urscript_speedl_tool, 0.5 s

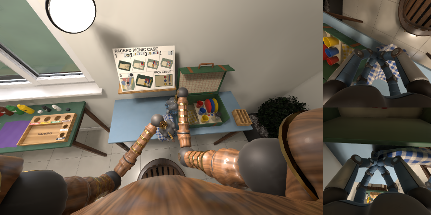R 70 861 510, -28 96 4, -60 -14 -79, 5, tips 0 -13 175, 11 1 173, 2 11 173, -8 -2 172. L 93 860 303, 42 91 4, -28 18 -94, 2, tips 0 11 174, 11 -1 175, 2 -11 174, -9 1 173. Base. Camera 1006, 0 84 54, 100 0 0

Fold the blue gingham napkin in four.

speedl(in_tool([0.007, -0.006, 0.003, 0.01, 0.01, 0.00]), a=5) # right
rq_move(255) # right
set_thumb([0.000, 0.000, 0.000]) # right
set_index([0.000, 0.000, 0.000]) # right
set_middle([0.000, 0.000, 0.000]) # right
set_ring([0.000, 0.000, 0.000]) # right
speedl(in_tool([0.003, -0.004, 0.007, 0.00, 0.00, 0.00]), a=5) # left
rq_move(255) # left
set_thumb([0.000, 0.000, 0.000]) # left
set_index([0.000, 0.000, 0.000]) # left
set_middle([0.000, 0.000, 0.000]) # left
set_ring([0.000, 0.000, 0.000]) # left
set_base([0.000, 0.000, 0.000])
